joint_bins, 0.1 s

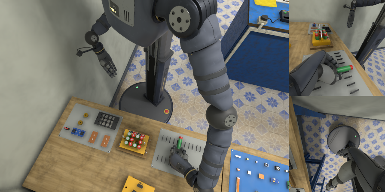R joints -45 9 0 122 39 -75 95, 175 -112 71, 9 92 -37, -8 -36 -93, 96, tips 15 -12 123, 21 106 124, 4 106 125, -13 107 122, -28 104 102. L joints 11 48 -29 37 103 -96 -92, 235 446 20, -62 -28 -73, -41 91 0, 9, tips 15 -30 124, 15 -64 126, 7 -43 74, -10 -40 66, -22 -39 59. Torso joints 875. Base. Camera 424 392 847, -31 -30 -90, -68 73 -1

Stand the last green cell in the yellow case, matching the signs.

128 128 128 128 128 128 128 255 128 128 128 128 128 128 128 128 128 128 128 128 128 128 128 129 127 128 126 127 128 127 7 128 126 128 128 130 128 128 128 128 128 128 128 128 128 128 128 128 128 128
